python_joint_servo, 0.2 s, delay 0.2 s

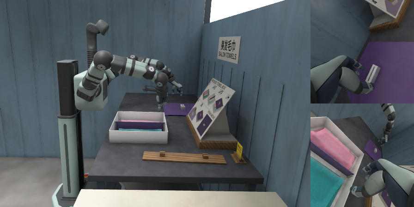R joints 153 41 15 93 12 -59 -97, 485 -266 967, -1 0 -100, 18 98 0, 26, tips 13 12 104, 13 66 106, 5 36 62, -9 34 56. L joints 126 38 43 74 37 -21 -63, 641 287 919, 0 0 -100, -94 34 0, 27, tips 12 -12 104, 13 -66 105, 5 -37 63, -9 -34 55. Torso joints 612. Base. Camera 430 -1527 1329, 2 97 -26, 100 -1 3
right.servo_j([2.668, 0.717, 0.258, 1.629, 0.214, -1.038, -1.686])
right.gripper.move(0.026)
right.move_thumb(0.013, 0.012, 0.104)
right.move_index(0.013, 0.066, 0.106)
right.move_middle(0.005, 0.036, 0.062)
right.move_ring(-0.009, 0.034, 0.056)
left.servo_j([2.205, 0.670, 0.753, 1.290, 0.640, -0.362, -1.108])
left.gripper.move(0.027)
left.move_thumb(0.012, -0.012, 0.104)
left.move_index(0.013, -0.066, 0.105)
left.move_middle(0.005, -0.037, 0.063)
left.move_ring(-0.009, -0.034, 0.055)
torso.move(0.612)
base.move(0.000, 0.000, 0.000)

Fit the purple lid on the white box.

right.move_index(0.013, 0.065, 0.106)
right.move_middle(0.005, 0.036, 0.063)
right.move_ring(-0.009, 0.033, 0.055)
left.gripper.move(0.081)
left.move_thumb(0.012, 0.010, 0.103)
left.move_index(0.017, -0.089, 0.104)
left.move_middle(0.003, -0.084, 0.106)
left.move_ring(-0.011, -0.086, 0.103)
